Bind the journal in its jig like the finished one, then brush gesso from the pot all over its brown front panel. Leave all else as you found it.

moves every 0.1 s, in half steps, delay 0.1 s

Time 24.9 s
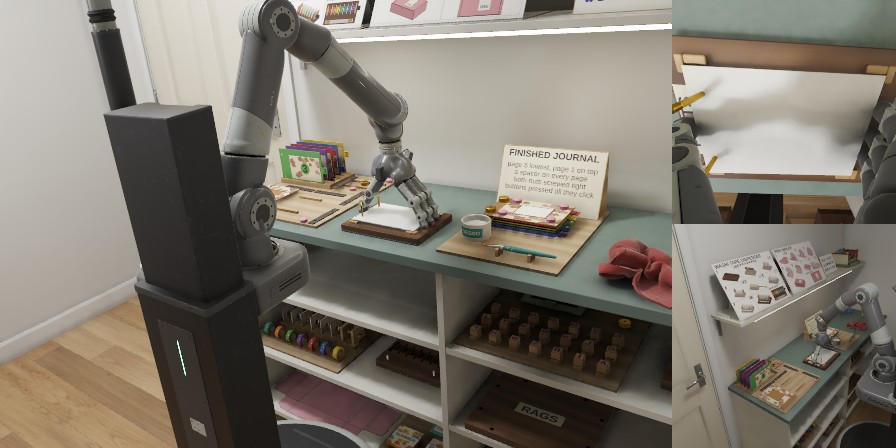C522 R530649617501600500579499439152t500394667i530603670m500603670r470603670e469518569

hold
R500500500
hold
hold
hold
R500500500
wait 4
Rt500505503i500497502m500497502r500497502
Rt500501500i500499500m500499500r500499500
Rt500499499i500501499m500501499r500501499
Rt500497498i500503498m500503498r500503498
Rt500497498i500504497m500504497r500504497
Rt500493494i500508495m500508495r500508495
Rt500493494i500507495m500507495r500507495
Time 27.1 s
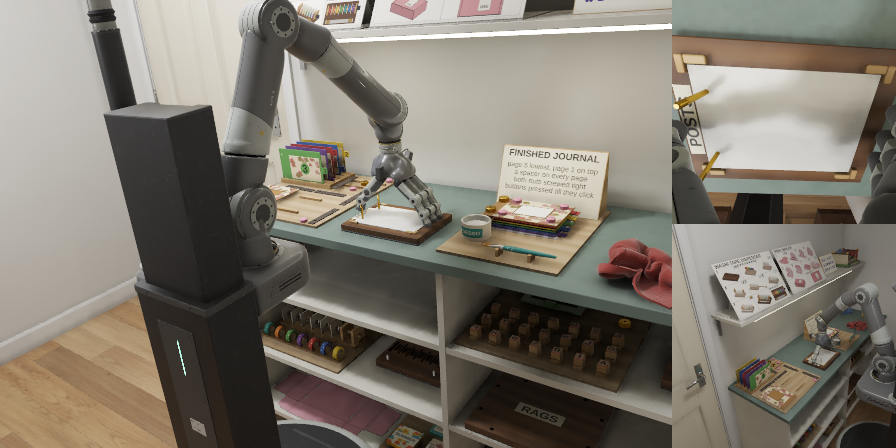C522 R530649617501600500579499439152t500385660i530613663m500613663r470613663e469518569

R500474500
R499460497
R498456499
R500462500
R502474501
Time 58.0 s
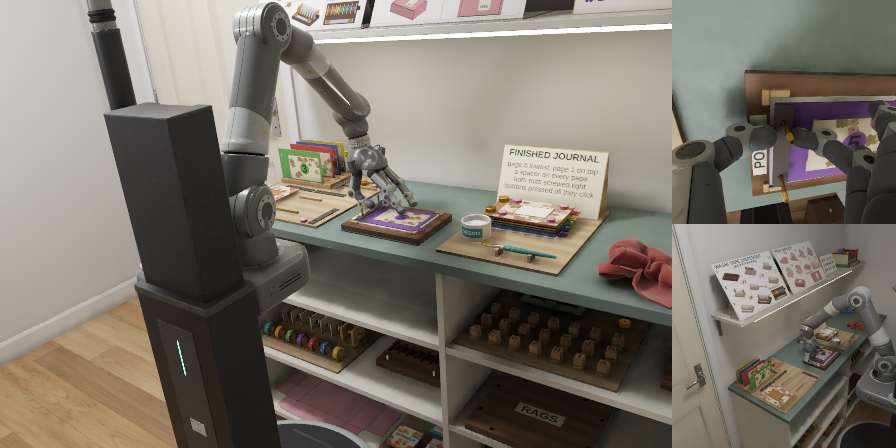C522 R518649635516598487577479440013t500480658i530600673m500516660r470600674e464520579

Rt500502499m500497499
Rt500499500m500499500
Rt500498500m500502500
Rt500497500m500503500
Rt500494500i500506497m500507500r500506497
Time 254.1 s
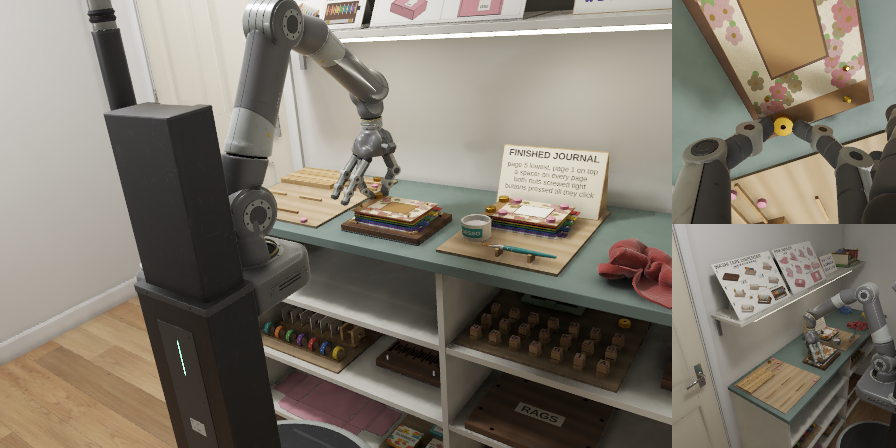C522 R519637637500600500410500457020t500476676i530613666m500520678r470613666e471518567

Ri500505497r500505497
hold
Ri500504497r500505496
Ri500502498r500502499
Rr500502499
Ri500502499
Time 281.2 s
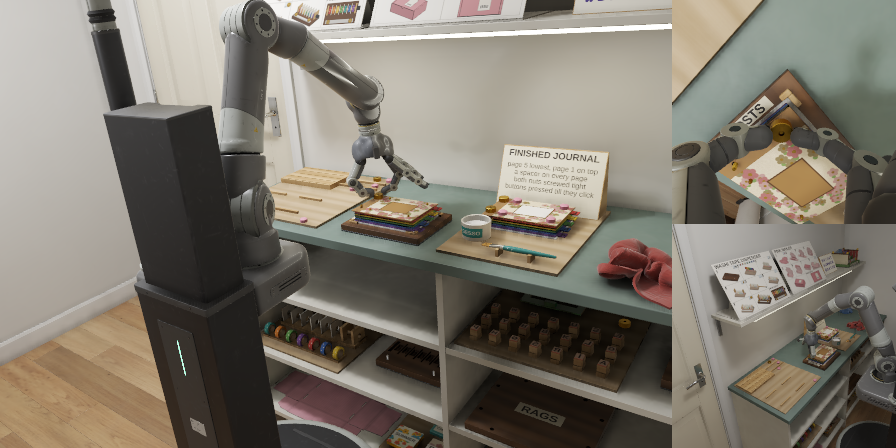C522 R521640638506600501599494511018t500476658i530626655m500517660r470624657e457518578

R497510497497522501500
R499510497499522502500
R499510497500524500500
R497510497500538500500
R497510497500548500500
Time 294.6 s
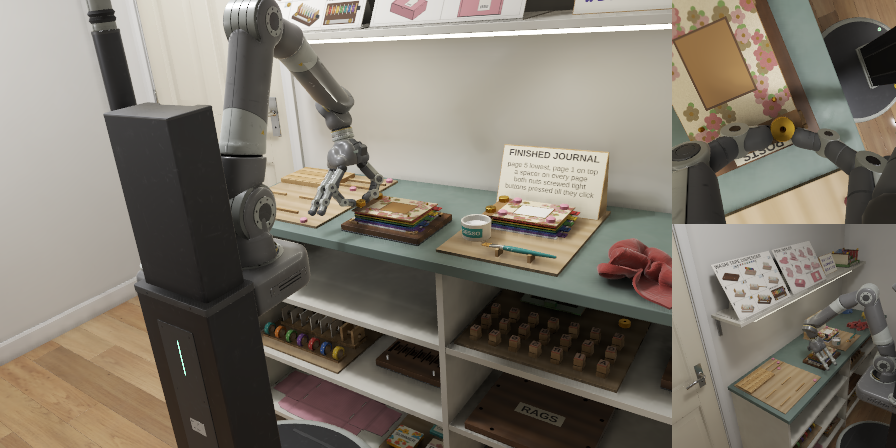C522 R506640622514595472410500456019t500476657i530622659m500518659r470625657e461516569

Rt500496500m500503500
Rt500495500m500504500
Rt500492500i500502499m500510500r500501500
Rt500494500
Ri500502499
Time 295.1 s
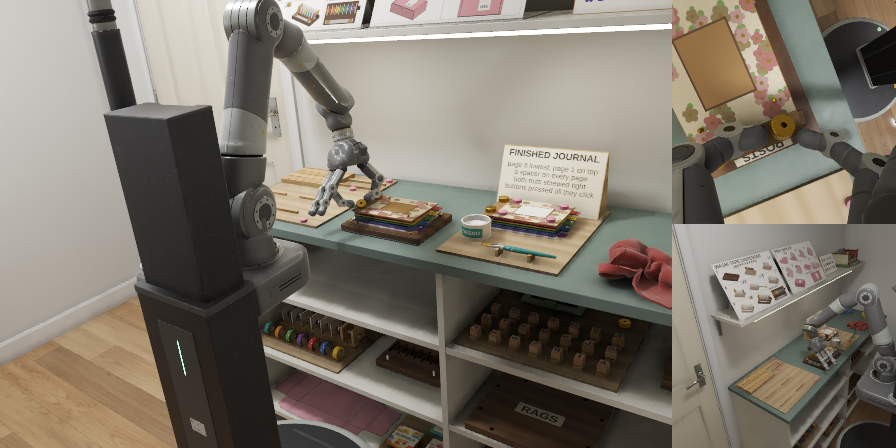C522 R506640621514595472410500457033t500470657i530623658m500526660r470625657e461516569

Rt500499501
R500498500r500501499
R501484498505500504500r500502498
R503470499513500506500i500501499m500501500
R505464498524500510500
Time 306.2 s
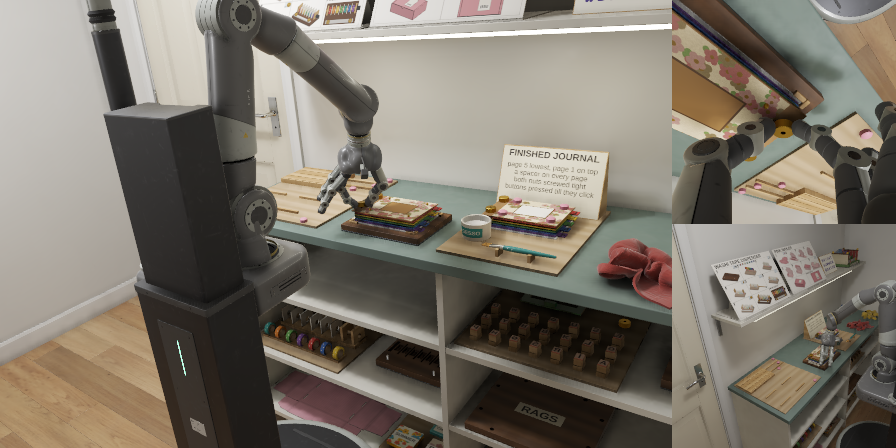C522 R508637619495597526400496497018t500478676i530606671m500519678r470607671e452511548

Rt500498500i500505497m500502500
R500500500t500496500m500503500
Rt500495500m500504499
Rt500492501i500507495m500506500r500507495
Rt500492501i500510492r500509493
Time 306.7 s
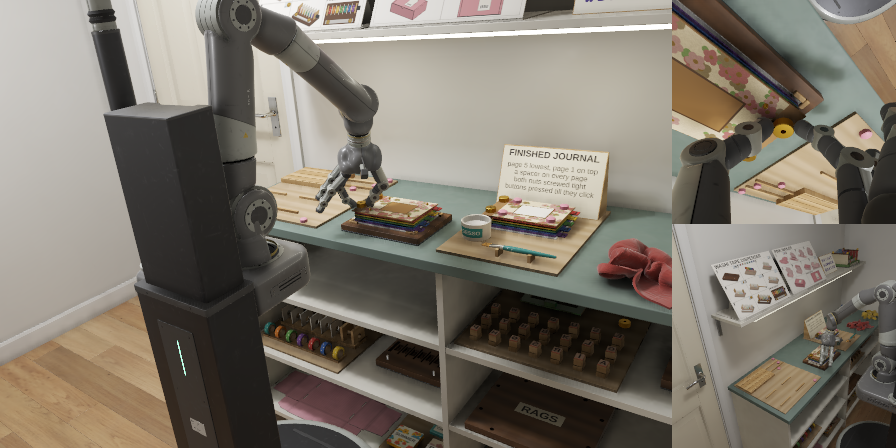C522 R508637619495597526400496497025t500475675i530611668m500523678r470611668e452511548

Rt500493500i500510492m500503500
Rt500494500i500507494r500507494
Ri500505496r500506495
hold
R500500500r500503497
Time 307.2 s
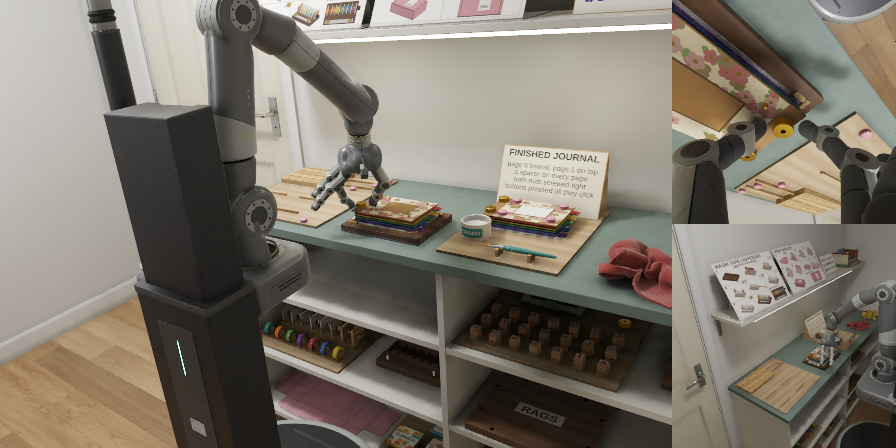C522 R508637619495597526400496497037t500467675i530623658m500527678r470622660e452511548

R499500502496494499500t500499501r500501499
R499498504491486497500t500500501r500501499
R501498504487478495500t500503500r500503497
R500500506486474493500t500504500
R500500506486474493500
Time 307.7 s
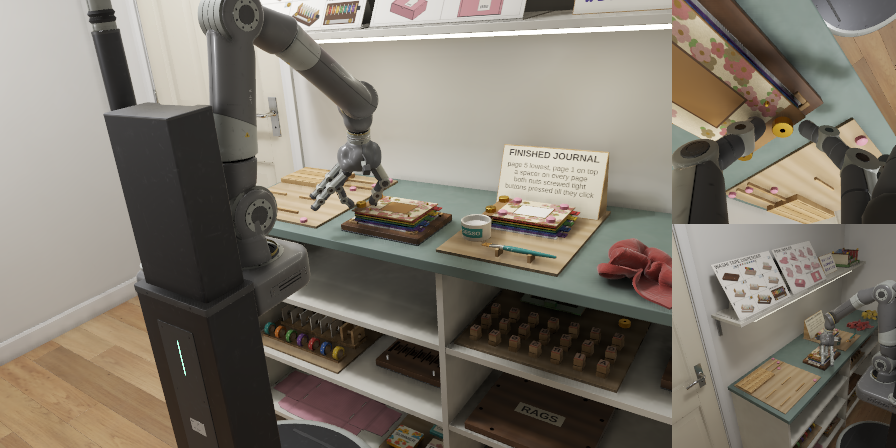C522 R507636620495598519401497487038t500467676i530624657m500528678r470623659e454511550

R498502506483474494500
R500502506485474495500
R498502506487478494500t500501500
R499500504489482494500
R499500504492486497500
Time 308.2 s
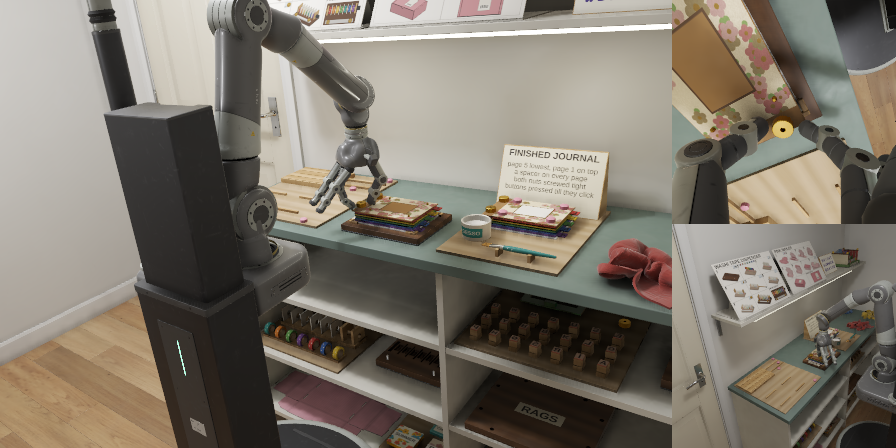C522 R507637621498600504407500463034t500470676i530624657m500528678r470623659e456512555

R499502502494492498500
hold
hold
R500500500500500500500
hold
hold
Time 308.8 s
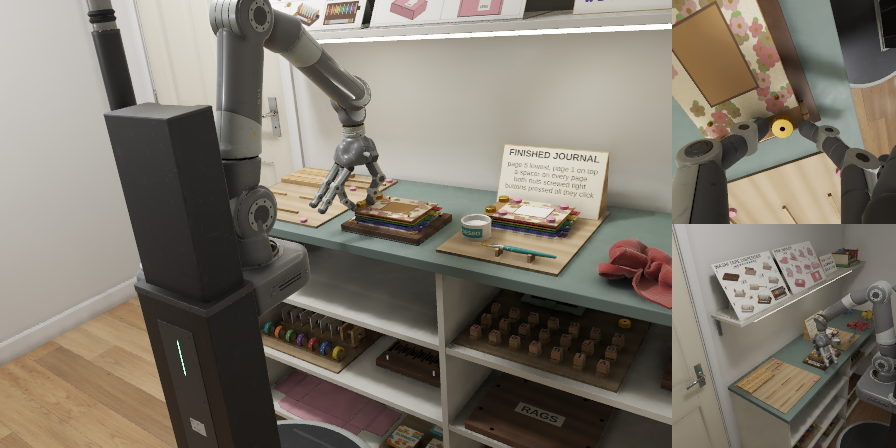C522 R507637621500600500410500457034t500470676i530624657m500528678r470623659e457512556

Rt500505500m500495500r500502498
hold
Rt500505500m500495500
Rt500501500m500495500
Rm500495500
Rm500495500
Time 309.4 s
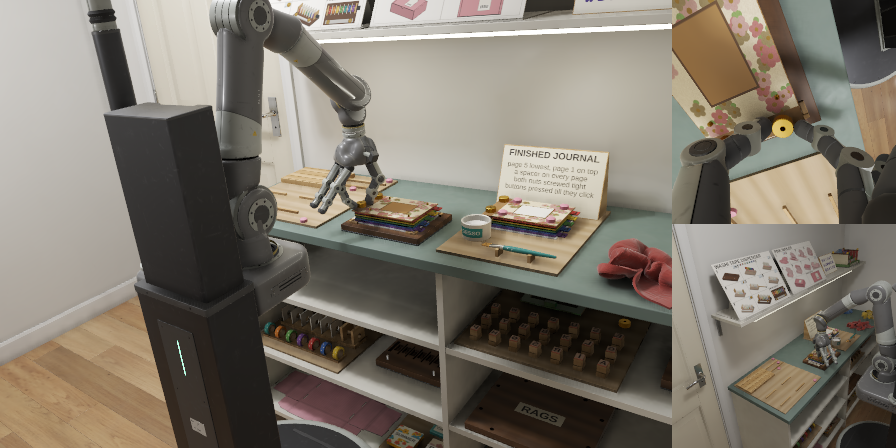C522 R507637621500600500410500457024t500474676i530624657m500521678r470622660e457512557

Rt500503499m500498499
Rt500506498i500497503m500494497r500501499
Rt500509497i500493506m500490496r500496503
Ri500493506r500493506
R500498500i500492506m500491497r500492506
Rt500507498i500492506r500495504
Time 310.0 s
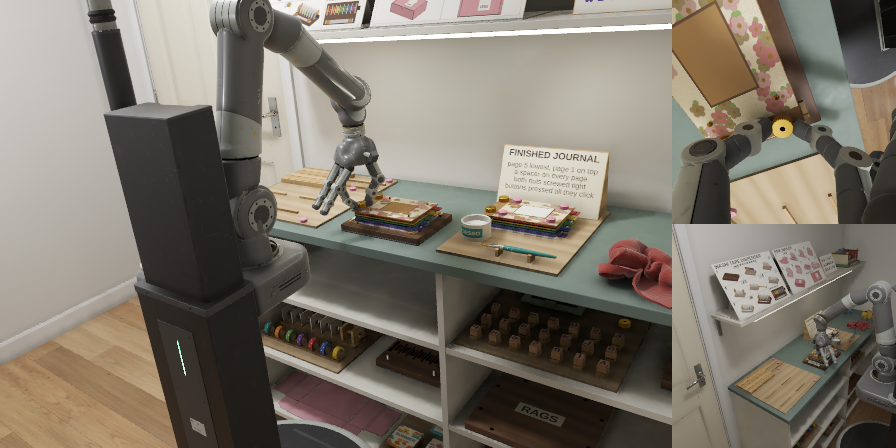C522 R507637621500600500410500457021t500475676i530618662m500519678r470615666e457512557

Ri500492506r500496503
Ri500492505r500495503
Ri500492505r500497502
Ri500492505r500498501
Ri500492504r500497502
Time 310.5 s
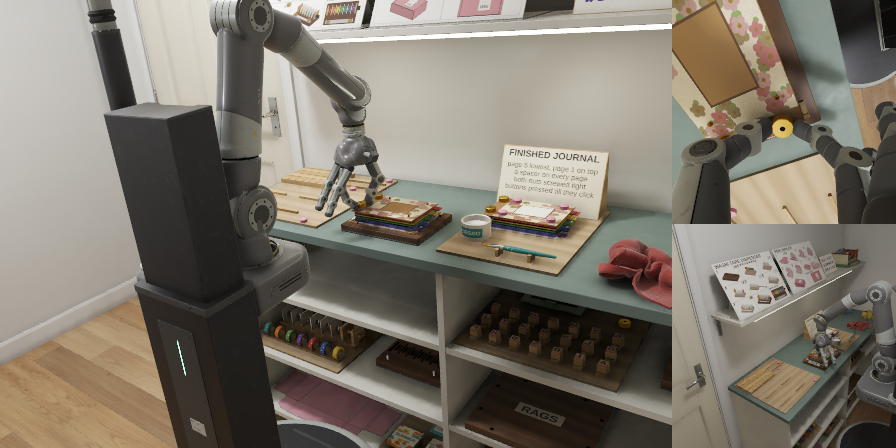C522 R507637621500600500410500457021t500475676i530606671m500519678r470608670e457512557

hold
hold
Ri500505497r500502499
Ri500505497r500503498
Ri500505497
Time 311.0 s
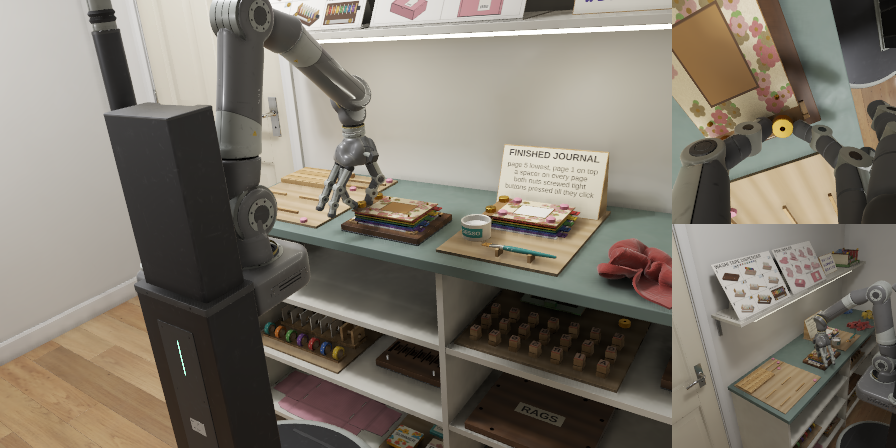C522 R507637621500600500410500457021t500475676i530601673m500519678r470607671e457512557

Ri500505497r500502499
Ri500505497r500502499
Ri500505497
Ri500505497r500502499
hold
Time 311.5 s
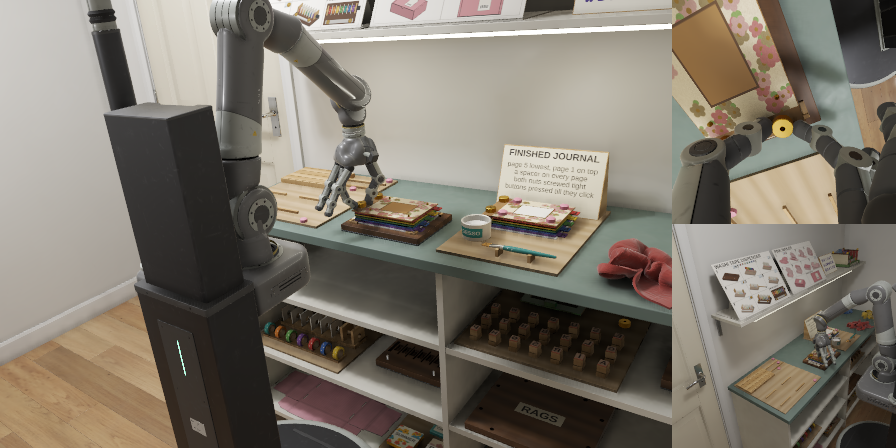C522 R507637621500600500410500457021t500475676i530609669m500519678r470607671e457512557

hold
R500498500500540500500
R500498500500580500500
R500498500500592500500
R500498500500594500500
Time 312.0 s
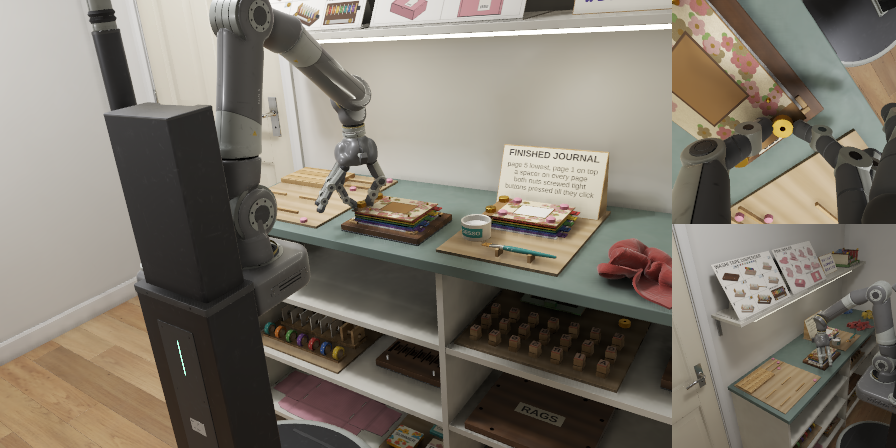C522 R507637621500600500400500495021t500475676i530611667m500519678r470609669e457512557

R500498500500596500500
R502498501500596500500
R502498501500596500500
R500498500500596500500
R500498500500598500500
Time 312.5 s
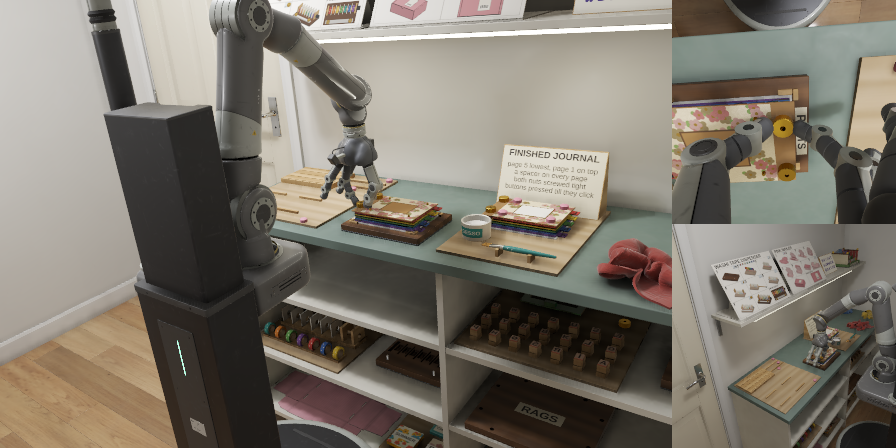C522 R507637622500600500436500577021t500476676i530611667m500520678r470609669e457513557

R500498500500598500500
R500498500500598500500
R501498498500598500500
R501498498500598500500
R501498498500596500500
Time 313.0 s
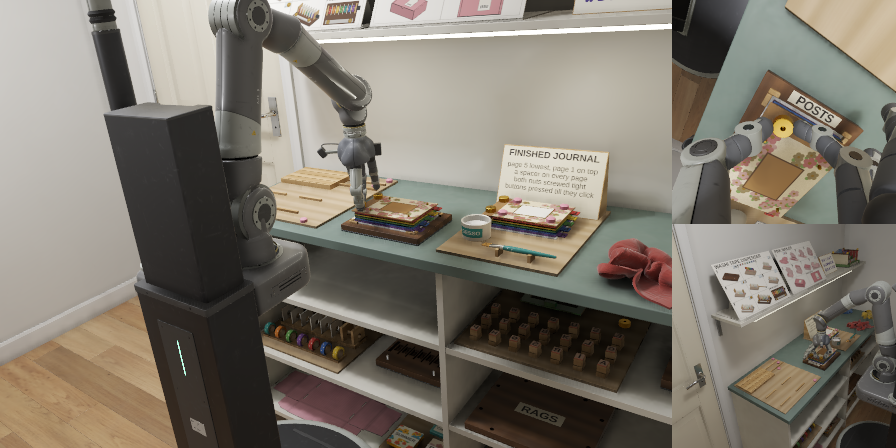C522 R508637622500600500526500597021t500476676i530611667m500520678r470609669e456513558

R501498498500598500500
R501498498500598500500
R501498498500594500500
R501498498500594500500
R498498499500594500500
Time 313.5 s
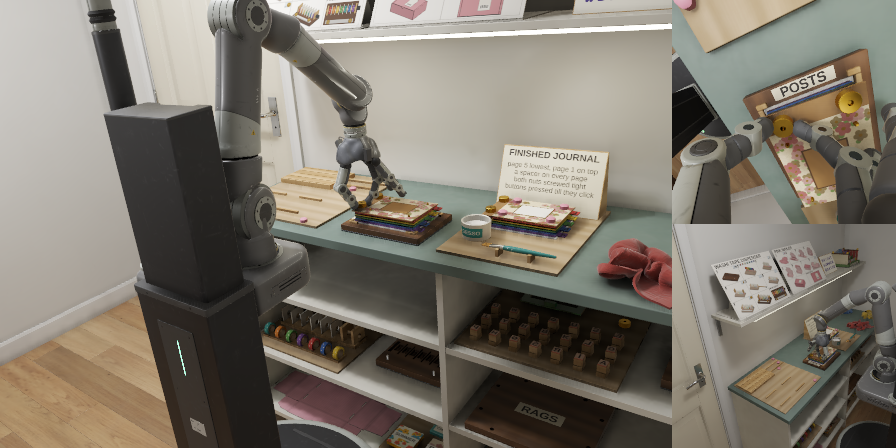C522 R508637621500600500593500537021t500476676i530611667m500520678r470609669e456513558

R498498499500594500500
R498498499500592500500
R499498497500592500500
R499498497500594500500
R498498499500594500500
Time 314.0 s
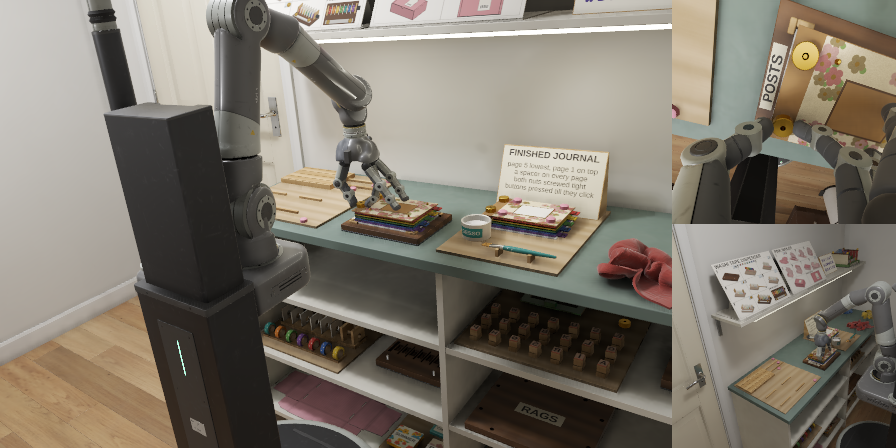C522 R508637621500600500586500449021t500476676i530611667m500520678r470609669e455512558

R500498500500594500500
R498498499500592500500
R498498499500592500500
R500498500500594500500
R500498500500594500500
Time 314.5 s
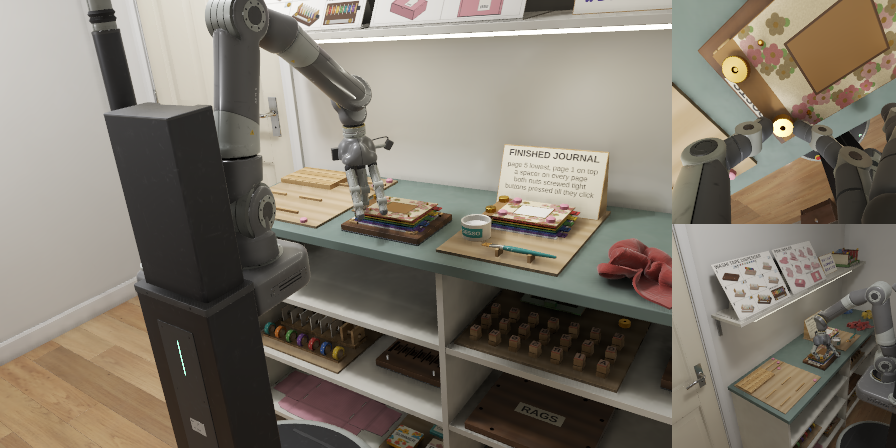C522 R507637621500600500513500401021t500476676i530611667m500520678r470609669e454512559

R500498500500594500500
R498498499500594500500
R498498499500580500500
R500498500500546500500
R500498500500520500500
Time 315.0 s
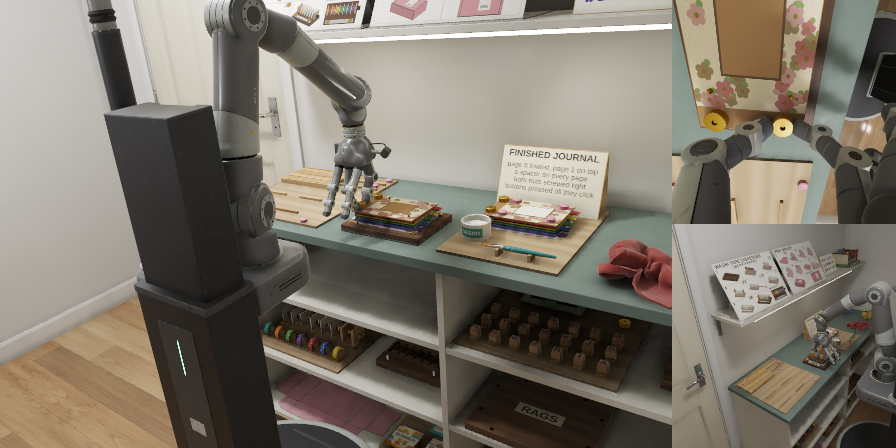C522 R507637621500600500437500423021t500475676i530611667m500519678r470609669e454512559

R500498500500512500500
R500498500500510500500
R500498500500510500500
R500498500500512500500e492500504
R500498500500512500500
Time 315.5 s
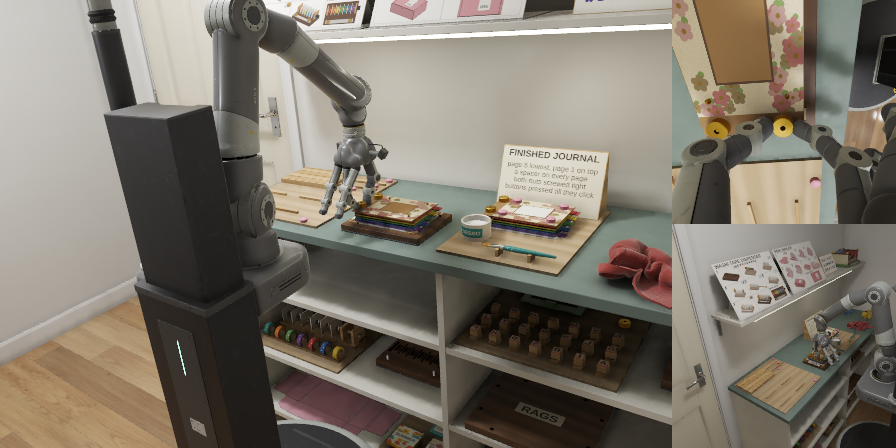C522 R507637621500600500428500431021t500476676i530611667m500520678r470609669e454513559

R498498499500510500500
R501498498500510500500e490498505
R500500500500512500500e482500515
R497500501500512500500e479502518
R498498499500510500500e476502519
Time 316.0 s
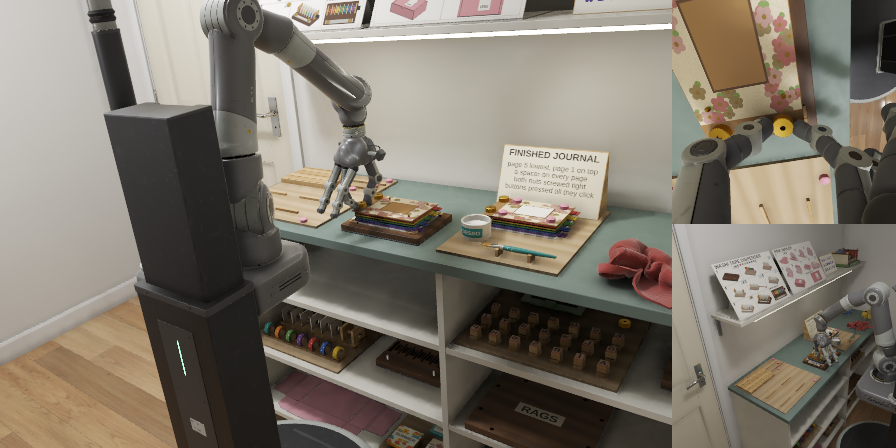C522 R507637621500600500420500439021t500476676i530611667m500520678r470609669e451513562

R500498500500510500500e476504519
R500498500498512499500e479504518
R500498500498512499500e480504516
R500498500501510498500e480504514
R500498500500512500500e480504514
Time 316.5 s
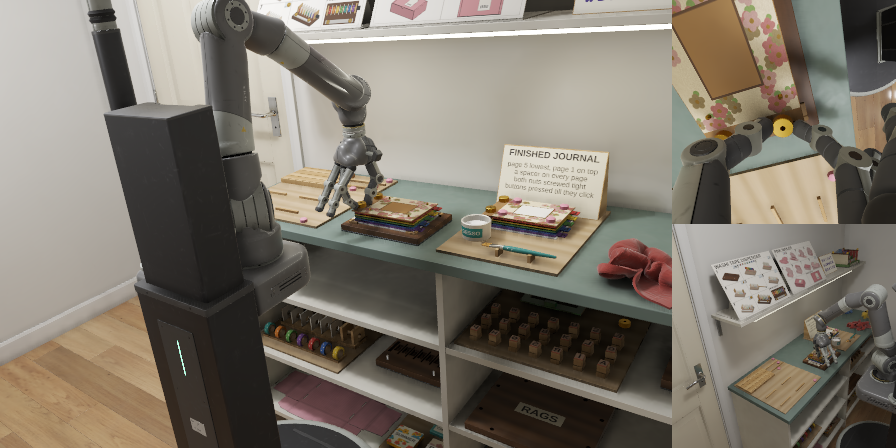C522 R507637621500600499414499448021t500476676i530611667m500520678r470609669e445514567

R501498498500512500500e481504517
R500498500500510500500e482504515
Re489502507
hold
hold
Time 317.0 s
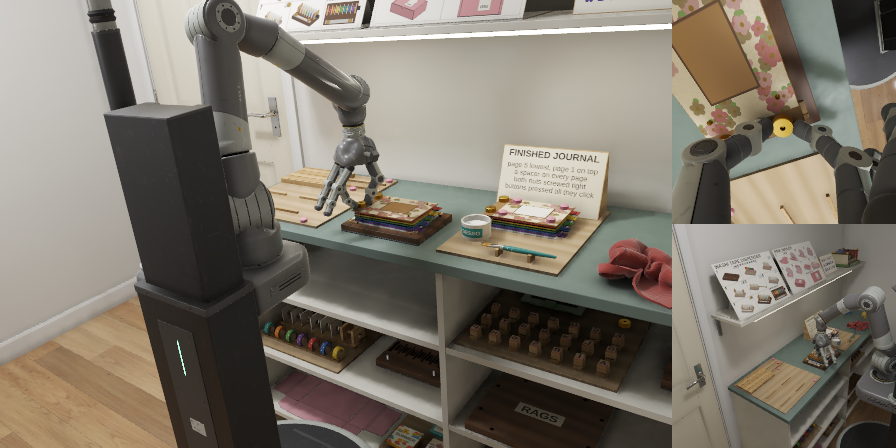C522 R507637621500600500411500455021t500476676i530611667m500520678r470609669e441515571

Rt500504499i500503498m500494498r500501499
Rt500501500i500501500m500499500r500501500e495500502
Rt500499500i500499500m500501500
Rt500498500i500498501m500502500r500499501
R501498498t500496500m500503500
Rt500495500i500502499m500506500r500501499
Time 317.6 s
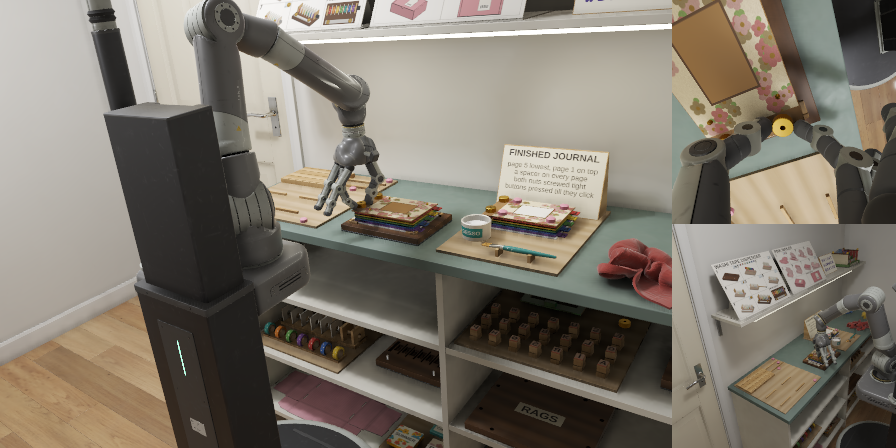C522 R507637621500600500411500455024t500474676i530611667m500521678r470610669e440515571

Rt500497500i500508495r500507495
Rt500499500i500510493r500512491
Ri500509493r500509493
Rr500506495
Ri500503497r500505496e494502504
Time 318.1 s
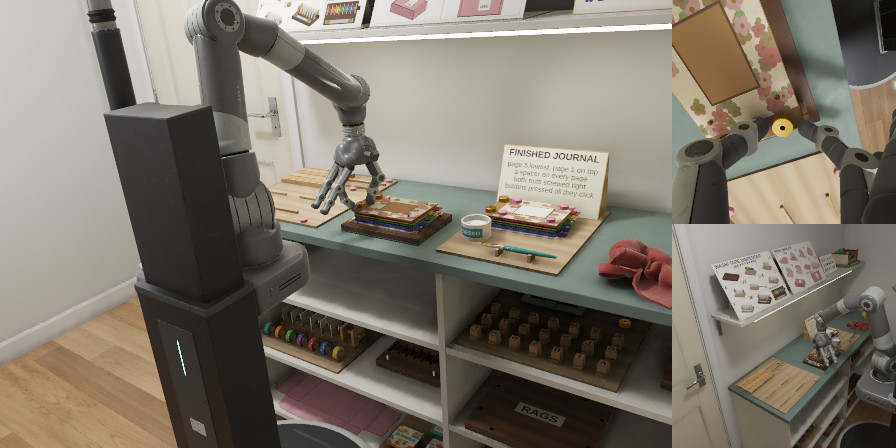C522 R507637621500600500411500455034t500470676i530621661m500527678r470618663e440515571

R500496500i500502498
R500492500500486500500r500504496e497500497
R500490500500444500500r500503497e511494481
R500492500500408500500e525490471
R503496499500398500500
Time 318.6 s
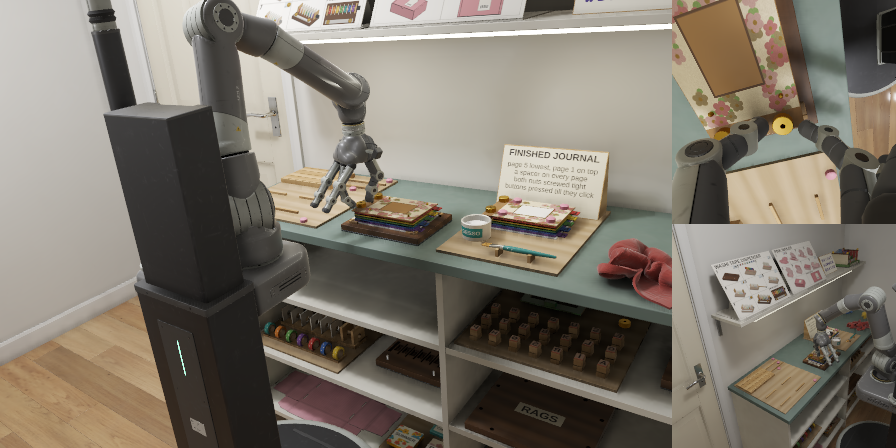C522 R507635621500600500421500439034t500470676i530624657m500527678r470623658e440515570

R503498499500398500500
R500500500500398500500
R500500500500398500500
R500500500500400500500
R502500501500402500500
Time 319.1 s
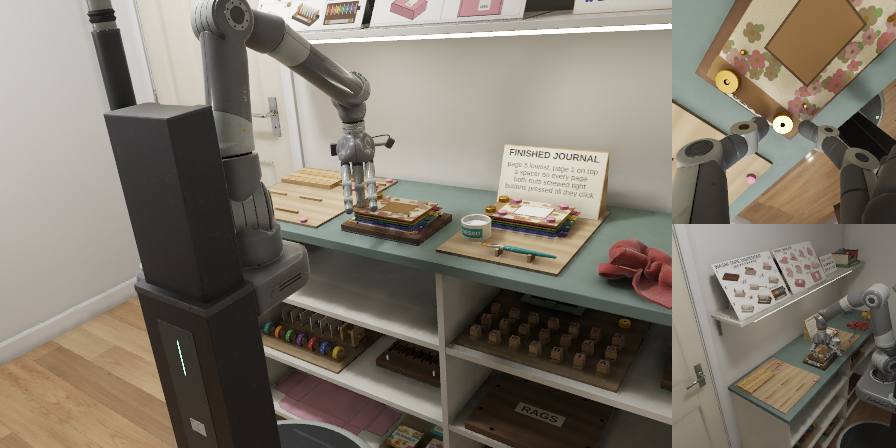C522 R507635621500600500509500400034t500470676i530624657m500527678r470625657e446513564

R502500501500402500500
R500500500500404500500
R500500500500404500500
R500500500500402500500
R500500500499402502500
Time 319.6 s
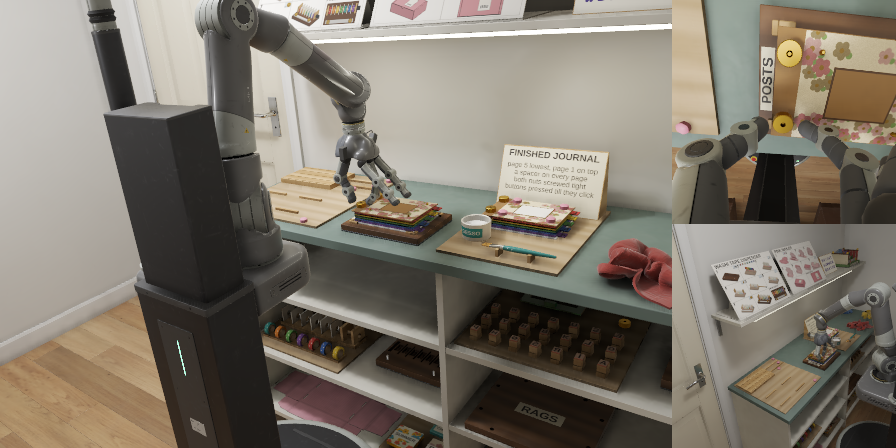C522 R508635621501600500586500449034t500470676i530624657m500527678r470625657e449513562

R500500500499404502500
R502500501500404500500
R500498500500402500500
R500498500500402500500
R500500500500408500500
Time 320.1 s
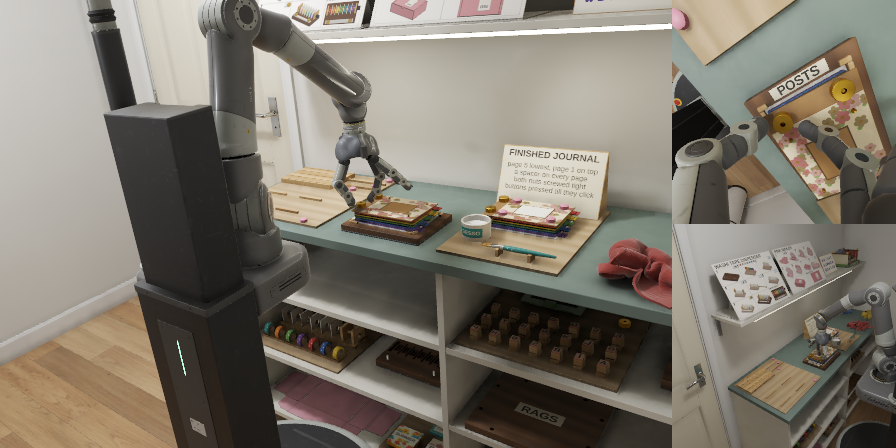C522 R508635621500600500591500541034t500470676i530624657m500527678r470625657e450512561

R500500500500412500500
R499500502500412500500
R500500500500408500500
R500500500500404500500
R498500499500402500500
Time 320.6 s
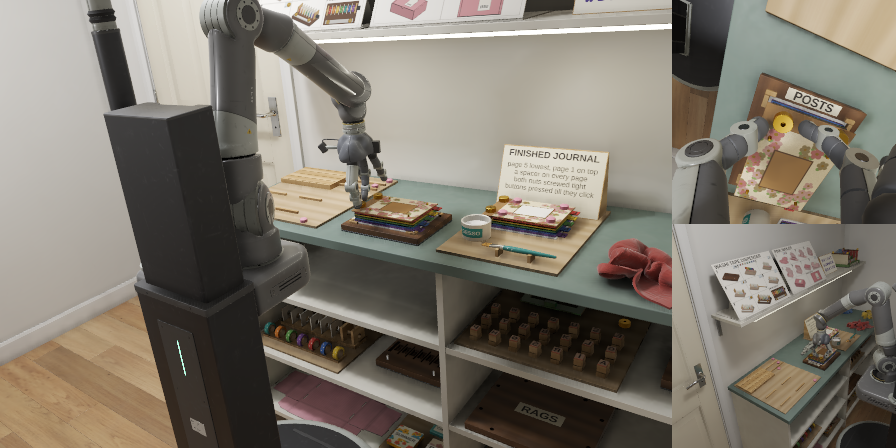C522 R508635622500600500526500597034t500470676i530624657m500527678r470625657e452512560

R498500499500402500500
R500500500500404500500
R500500500500404500500
R500500500500402500500
R501500498500402500500
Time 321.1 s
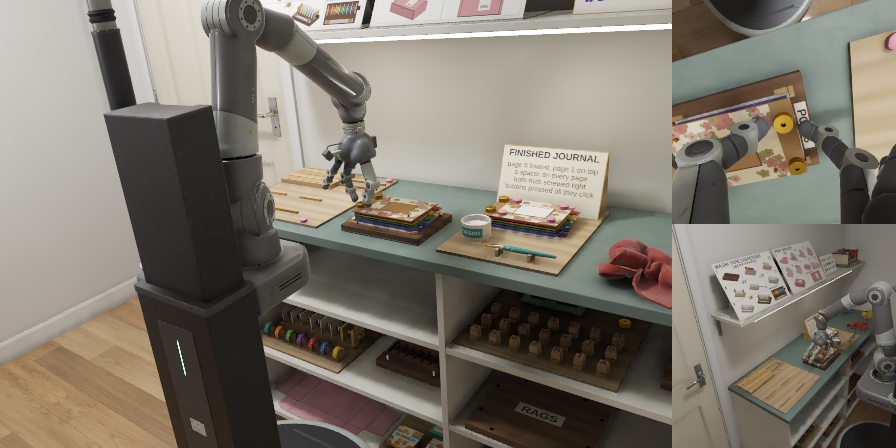C522 R507635622500600500437500577034t500470676i530624657m500527678r470625657e452512559

R501502498500404500500
R500506500498404499500
R500508500498410499500
R500506500500420500500
R501504498500428500500
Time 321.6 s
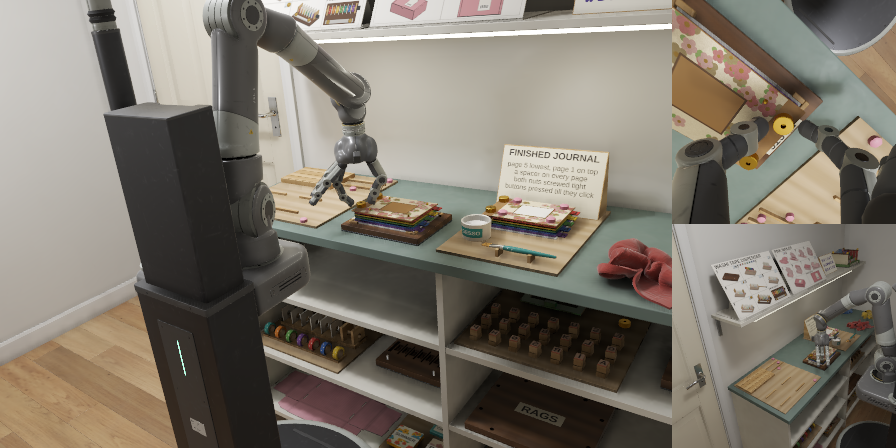C522 R507636621500600499400500496034t500470676i530624657m500527678r470625657e453512559

R500502500500444500500
R500502500500474500500
hold
hold
hold
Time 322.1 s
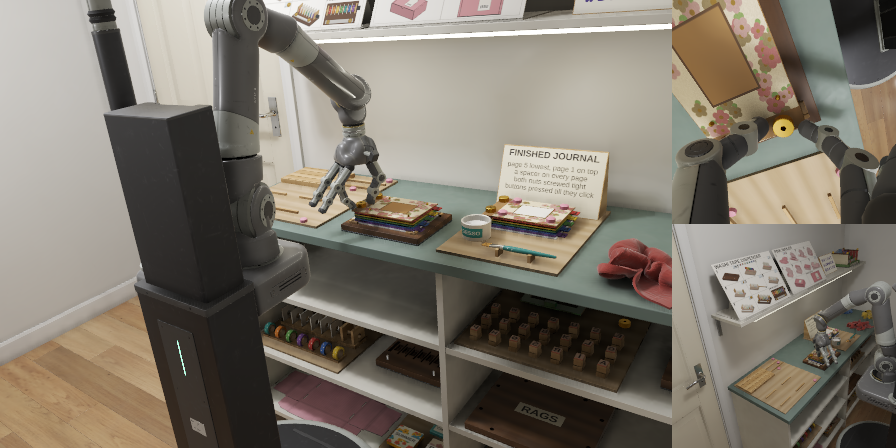C522 R507637621500600500410500457034t500470676i530624657m500527678r470625657e454512559

Rt500506500m500494500
hold
Rt500506500m500494500
Rt500506500m500494500
Rt500501500m500494500
Rt500503499m500495498r500499501
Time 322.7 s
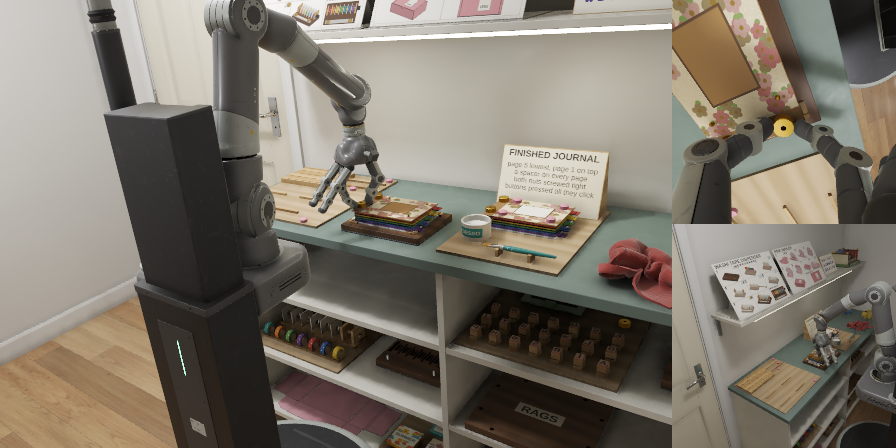C522 R507636621500600500410500457022t500476677i530624657m500521679r470625657e454512559

Rt500506497i500494505m500491496r500494505
Rt500508497i500493506m500490495r500493506
Ri500492506r500492506
Rt500508497i500492506m500489496r500492506
Ri500492506r500492506
Rt500508498i500492505r500492505
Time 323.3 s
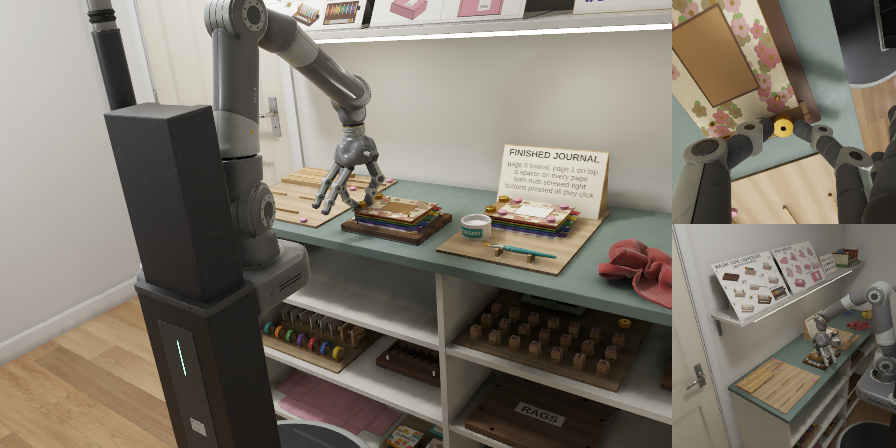C522 R507637621500600500410500457020t500477676i530615664m500520678r470615664e454512559

Ri500492505r500492505
Ri500505497r500505497
Ri500505497r500505497
Ri500505497r500505497
Ri500505497r500505497
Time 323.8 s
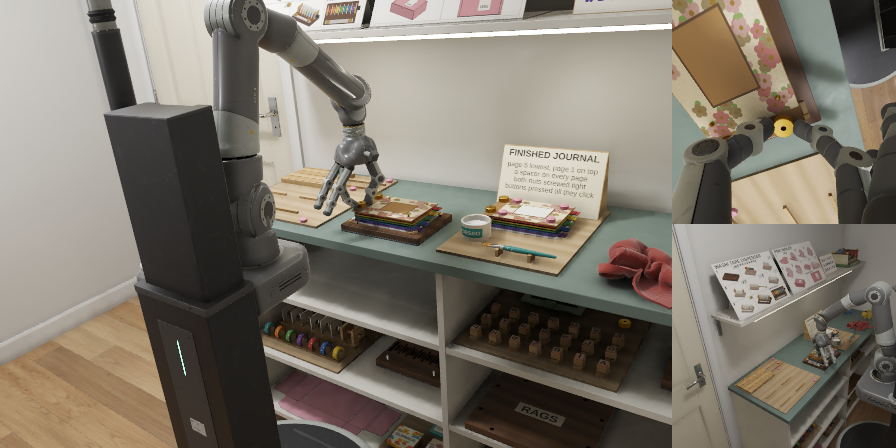C522 R507637621500600500410500457020t500477676i530612667m500520678r470613667e454512559

hold
hold
Ri500502499r500502499
hold
hold
